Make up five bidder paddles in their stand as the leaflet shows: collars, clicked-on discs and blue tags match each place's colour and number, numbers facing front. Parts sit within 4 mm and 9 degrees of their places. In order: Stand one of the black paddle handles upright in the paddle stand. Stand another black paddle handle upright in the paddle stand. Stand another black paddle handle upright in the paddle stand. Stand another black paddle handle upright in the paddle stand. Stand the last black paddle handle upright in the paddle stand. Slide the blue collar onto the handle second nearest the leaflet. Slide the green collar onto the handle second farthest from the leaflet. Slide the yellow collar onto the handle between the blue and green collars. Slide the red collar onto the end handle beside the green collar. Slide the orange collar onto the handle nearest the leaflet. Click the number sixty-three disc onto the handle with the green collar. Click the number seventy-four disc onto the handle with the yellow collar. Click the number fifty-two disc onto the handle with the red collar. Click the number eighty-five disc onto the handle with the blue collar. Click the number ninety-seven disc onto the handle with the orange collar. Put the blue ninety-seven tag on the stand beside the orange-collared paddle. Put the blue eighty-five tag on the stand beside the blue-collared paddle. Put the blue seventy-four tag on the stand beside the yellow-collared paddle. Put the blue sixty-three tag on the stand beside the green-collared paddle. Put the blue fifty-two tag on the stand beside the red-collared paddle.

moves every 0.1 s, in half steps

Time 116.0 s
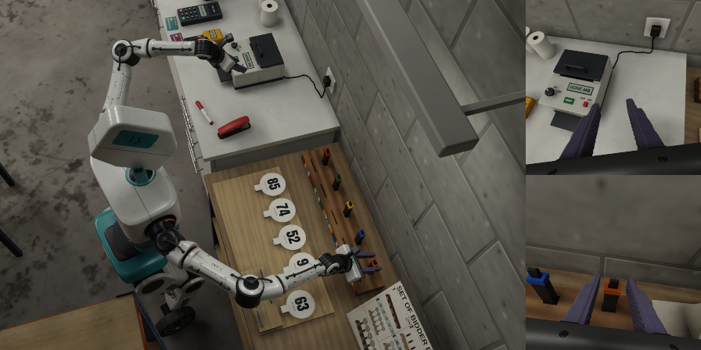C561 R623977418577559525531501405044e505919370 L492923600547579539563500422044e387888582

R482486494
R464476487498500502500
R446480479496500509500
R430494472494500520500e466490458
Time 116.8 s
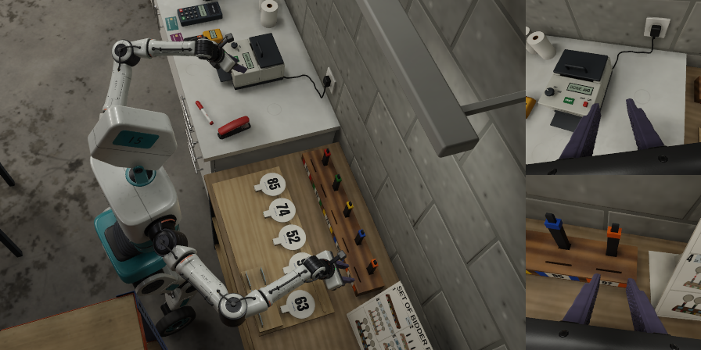C561 R594979405556580518531500405044e493919355 L492923600547579539563500422044e388888582

R395540451489498533500
R393540450489498533500
R393538450489500535500
R395538451489500535500
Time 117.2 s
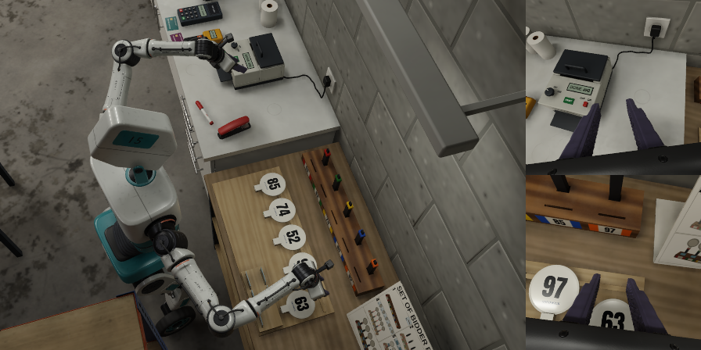C561 R574986396539591513531500405044e484924348 L492923600547579539563500422044e388888582

R393538452489498535500
R393538450489498535500
R397534451488498538500
R407530457488498538500
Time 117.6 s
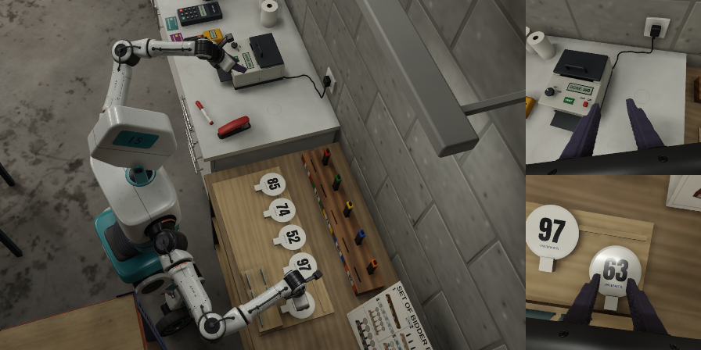C561 R551994385515599505532500405044e477928344 L492923600547579539563500422044e388888582

R425524465489500533500
R445518475490500527500
R470508486
R491502496497500507500
